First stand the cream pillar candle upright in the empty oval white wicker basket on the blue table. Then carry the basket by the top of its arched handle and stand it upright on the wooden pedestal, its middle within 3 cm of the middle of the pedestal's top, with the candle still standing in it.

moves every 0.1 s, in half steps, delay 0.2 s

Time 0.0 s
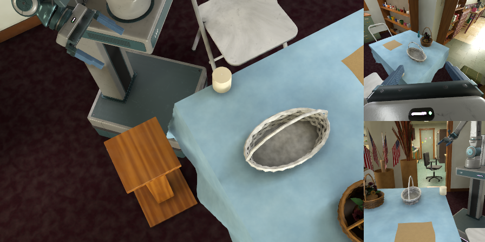C567 R436733400582544463465486407110e429657482

hold
R521516500501496503500
R554542497502490508500
R579562497503486511500
R587570499505484512500
R587576504505482512500
R585578507504482514500
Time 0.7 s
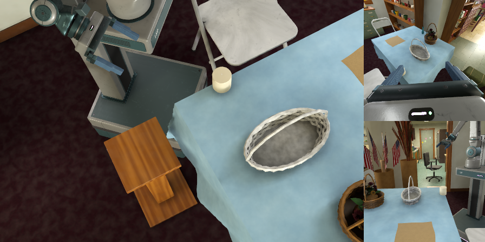C567 R450745400582550472475487404110e429657477

R584580509504482514500
R582582513504482514500
R579584518504482514500
R575586521506482515500
R572586526506482515500
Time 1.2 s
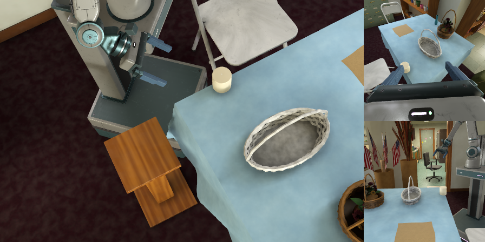C567 R472766403579560488493488401110e429659462

R568588530504484514500e513528418
R562590536504484514500e516534416
R556592540505482512500e525542413
R552594542505482512500e533548415
R547594548502484513500e537554415
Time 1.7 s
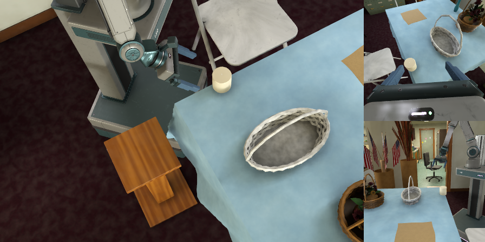C567 R490790412572570503511493401110e434667440

R541592554502484513500
R534594559505484512500
R527586556503486511500
R518572551501488510500
R509546537502492505500
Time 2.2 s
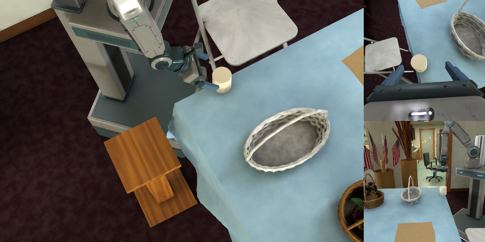C567 R501815426562577515526499403110e447684419

R502520517
hold
R500498500
hold
hold
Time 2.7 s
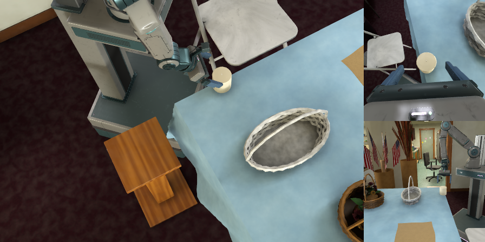C567 R502821431560578518529500404110e452689415

hold
R501498498
hold
hold
R502504501
R510522499
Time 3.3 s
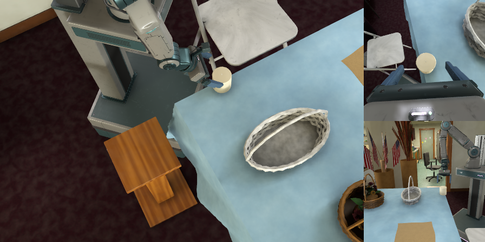C567 R502821430560578518529500404110e452688416

R519542499
R525554500
R526552503
R522546505e536546481
R519538506e528538486
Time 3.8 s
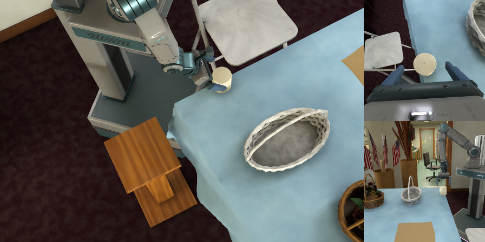C567 R506830430560578518529500404110e460699410

R516528504e525530491
R511520504e519520494
R505512503
R502504501
hold
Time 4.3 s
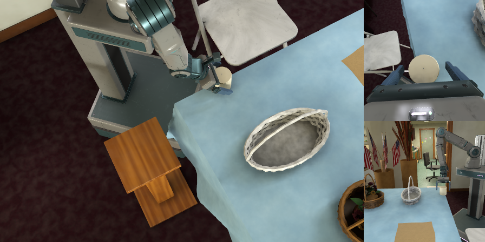C567 R510838432560578518529500404110e466706408

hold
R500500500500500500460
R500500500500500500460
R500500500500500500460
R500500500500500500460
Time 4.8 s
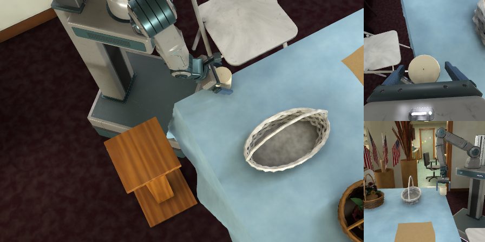C567 R511838432560578518529500404077e466706408

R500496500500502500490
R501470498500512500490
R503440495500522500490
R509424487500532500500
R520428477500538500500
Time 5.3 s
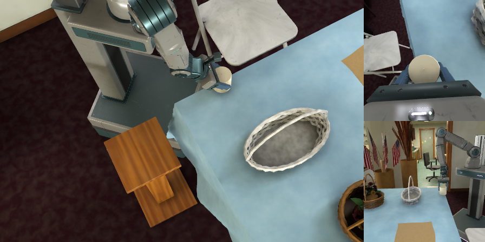C567 R511834431561578515523500403066e465700412

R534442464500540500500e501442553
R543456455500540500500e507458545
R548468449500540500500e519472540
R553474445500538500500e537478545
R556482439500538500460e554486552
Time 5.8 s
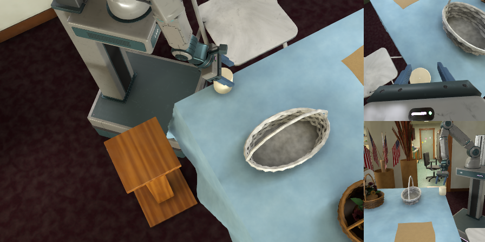C567 R518819423562578493489500401059e466686425

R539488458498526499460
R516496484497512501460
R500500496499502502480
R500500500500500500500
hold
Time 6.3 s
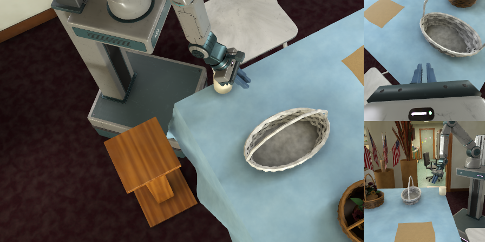C567 R528815413559578479467500406000e473684432

hold
R496500503500498500540
R480500512500486500540e489496496
R462498523500474500540e475494491
R451498531500466500540e463494480
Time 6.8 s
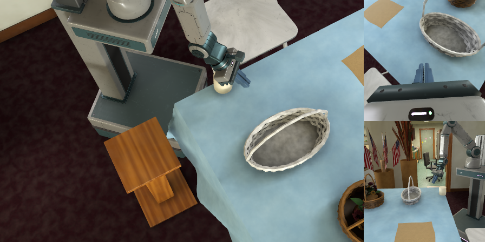C567 R527815413559578480469500405034e473683432

R448502533500462500540
R445506534500462500530
R445510534500462500500
R447516535502462501500
R451520532502462501500
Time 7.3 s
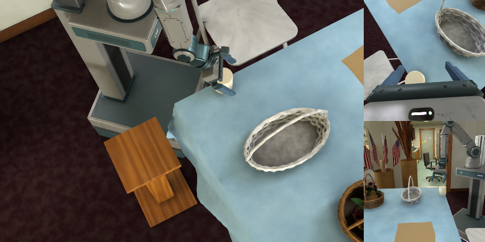C567 R514816421562578499500499400110e463683425

R456522526500468500500
R465520522500474500500
R479514514
R494506503502494501500
R500500500
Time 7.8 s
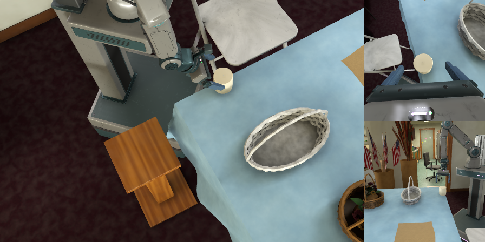C567 R502821428560578517528500404110e458687419

R500500500500500500500
R500500500
hold
R503502499
R512520502
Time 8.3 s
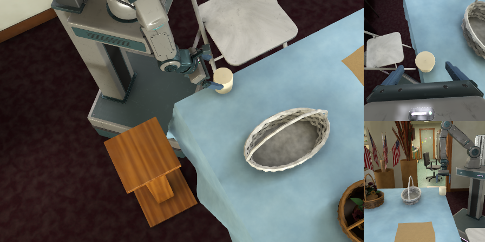C567 R502821429560578518529500404110e458687419

R522542505
R527554508
R527552508e537554474
R524546506
R520538504
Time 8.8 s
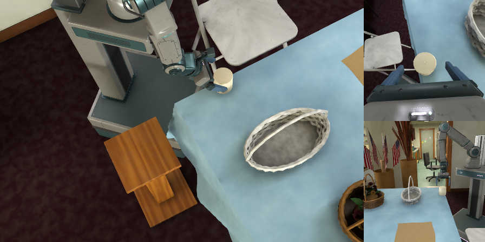C567 R507830430560578518529500404110e466697413

R516530504
R511522504
R506512501
hold
hold
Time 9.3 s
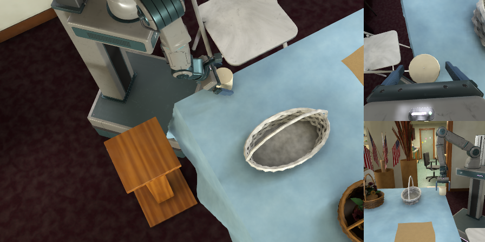C567 R511839431560578518529500404110e471705411

R499500502
R499500502500500500460
R500500500500500500460
R500500500500500500460
R500500500500500500460
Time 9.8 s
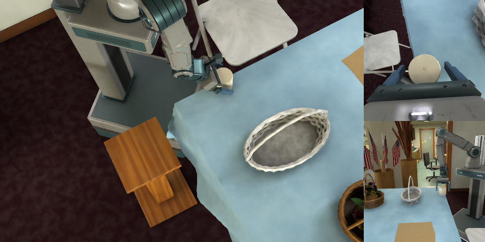C567 R511839431560578518529500404074e472705411

R500500500500500500490
R500500500500500500490
R500494500500502500490
R501468498500512500500
R503440495500524500500
R509426487500532500500
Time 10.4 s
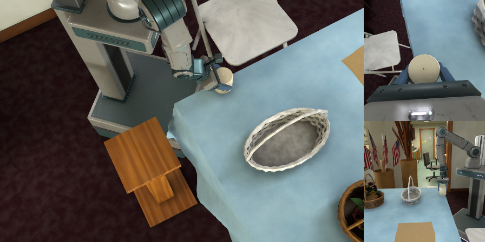C567 R511836431560578516526500403067e471703413

R520428477500536500500e483432552
R532440463498538499500e492444548
R538454455498540499500e503460545
R547464448500540500500
R551472444500540500500
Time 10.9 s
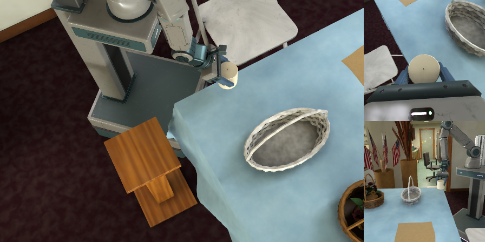C567 R518820423562578495493500400067e469686425

R554478438500540500500e541490543
R557486433500540500500e557496549
R561490431498540499500e569506558
R563494430498540499500e576514562
R564496428500540500500e582524567
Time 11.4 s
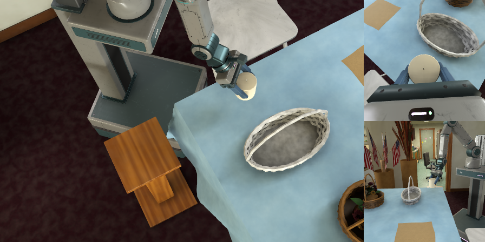C567 R532815407556578474458500409067e480684437

R565498426500540500500e589534571
R565500426497540501500e586544567
R564500428497538501500e576550557
R553502440497532501500e559548541
R539502453498524499500e541540525
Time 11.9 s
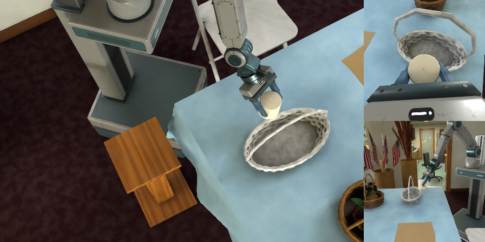C567 R550815388544579456429501430067e500693453

R520500472498514499500
hold
hold
hold
hold
